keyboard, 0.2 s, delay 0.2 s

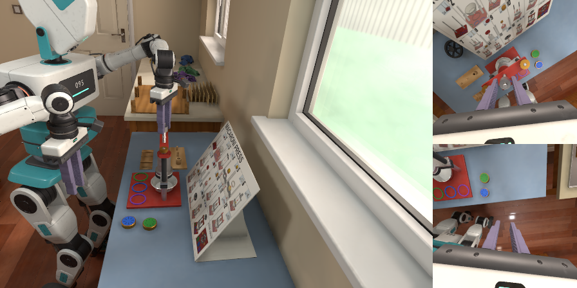R -352 519 615, 0 100 0, -10 0 -100, 29. L -157 482 944, -1 100 0, -30 -1 -95, 38. Base. Camera 786, 4 49 87, 100 -9 0

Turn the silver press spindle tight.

L> q1
